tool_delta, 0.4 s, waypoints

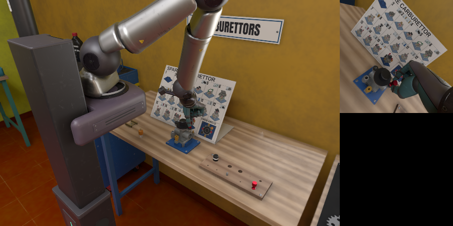R 77 525 861, 0 100 0, 43 0 90, 4, tips 13 32 125, 17 57 126, 7 45 69, -10 42 62, -22 41 56. Base. Camera 657, -1 48 87, 100 2 0

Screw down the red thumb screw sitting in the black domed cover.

R500500500500500500507t503495500i498505500m500500500r500500500l500500500
